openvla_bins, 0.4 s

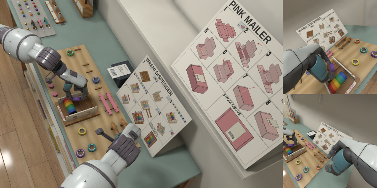R -84 186 1233, -39 39 84, 63 -56 55, 26, tips 21 35 153, 30 81 155, 6 81 155. L -315 14 1525, -13 69 71, -98 2 -21, 20, tips 21 -30 153, 23 -85 155, 9 -56 79. Base. Camera 1388, 16 -60 -79

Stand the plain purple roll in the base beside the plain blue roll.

128 128 128 128 128 128 56 128 128 128 128 128 128 128 128 128 118 153 121 58 109 66 9 128 128 128 128 128 128 128 128 128 128 128 128
